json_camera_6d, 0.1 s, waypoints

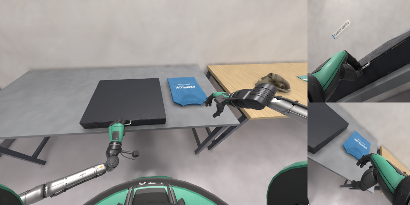R 294 36 520, 0 67 74, -6 -74 67, 54, tips 15 12 124, 24 81 125, 6 81 125, -10 40 66, -22 39 59. L -180 128 617, -5 -16 99, 4 99 16, 0, tips 13 -40 124, 18 -60 128, 4 -49 123, -13 -48 122, -28 -51 109. Base. Camera 612, 0 -68 -74
{"right": {"position": [0.294, 0.036, 0.520], "rotation": [-0.998, 0.039, -0.041, -0.056, -0.743, 0.667], "gripper": 0.054, "thumb": [0.015, 0.012, 0.124], "index": [0.024, 0.081, 0.125], "middle": [0.006, 0.081, 0.125], "ring": [-0.010, 0.040, 0.066], "little": [-0.022, 0.039, 0.059]}, "left": {"position": [-0.180, 0.128, 0.617], "rotation": [0.998, -0.049, 0.040, 0.042, 0.986, 0.159], "gripper": 0.000, "thumb": [0.013, -0.040, 0.124], "index": [0.018, -0.060, 0.128], "middle": [0.004, -0.049, 0.123], "ring": [-0.013, -0.048, 0.122], "little": [-0.028, -0.051, 0.109]}, "base": [0.000, 0.000, 0.000]}

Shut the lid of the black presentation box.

{"right": {"position": [0.292, 0.036, 0.520], "rotation": [-0.997, 0.051, -0.050, -0.072, -0.737, 0.672], "gripper": 0.054, "thumb": [0.015, 0.012, 0.124], "index": [0.024, 0.080, 0.125], "middle": [0.006, 0.081, 0.125], "ring": [-0.010, 0.040, 0.066], "little": [-0.021, 0.039, 0.059]}, "left": {"position": [-0.182, 0.128, 0.617], "rotation": [0.997, -0.056, 0.045, 0.050, 0.991, 0.128], "gripper": 0.000, "thumb": [0.018, -0.066, 0.112], "index": [0.020, -0.037, 0.119], "middle": [0.005, -0.047, 0.122], "ring": [-0.012, -0.044, 0.120], "little": [-0.028, -0.051, 0.109]}, "base": [0.000, 0.000, 0.000]}
